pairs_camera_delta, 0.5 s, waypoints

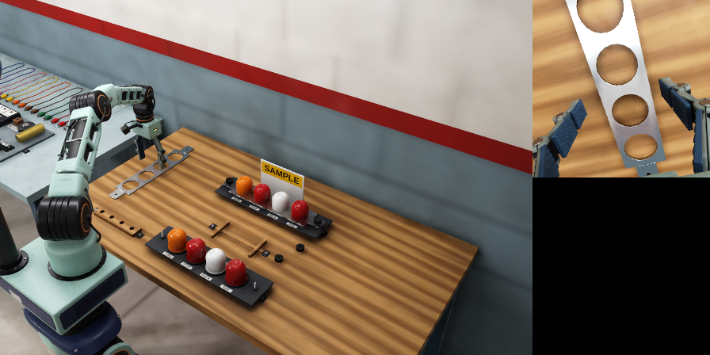R -436 -65 2014, 0 81 59, -79 -36 49, 102. Base. Camera 1190, -1 -81 -59

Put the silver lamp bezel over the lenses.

position x=+0 y=+26 z=+26 rotation rx=+0.2 ry=-0.4 rz=-0.3 | base forward=+0 left=+0 turn_left=+0.0
